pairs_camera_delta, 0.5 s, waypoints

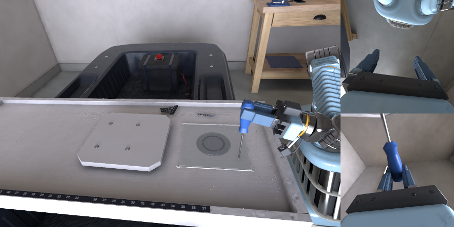R 196 -10 560, -96 -26 13, -26 58 -77, 29. L 819 -76 585, 7 80 59, 99 2 -14, 94. Camera 1298, -7 -81 -59

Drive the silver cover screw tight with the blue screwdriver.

R: position x=-1 y=+3 z=+1 rotation rx=-1.7 ry=-19.7 rz=-15.2 grip=-29 | L: position x=+0 y=+0 z=+0 rotation rx=-0.1 ry=+0.0 rz=+0.1
